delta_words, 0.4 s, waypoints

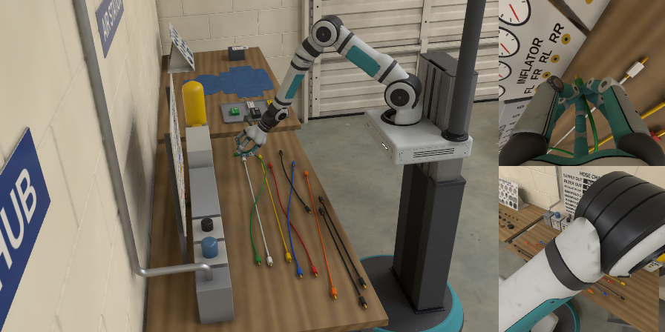R -92 1028 1948, -67 74 -4, 73 65 -23, 6, tips 0 -9 140, 11 -4 142, 9 7 142, -9 7 142, -10 -4 142. Base. Camera 1118, -3 49 87, 100 5 0

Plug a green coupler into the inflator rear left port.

R left 30 down 17 near 11 tipaway 2 ccw 13 tipleft 12 open 9t500516488i471510474m479477473r521477474l529511474 B500500500
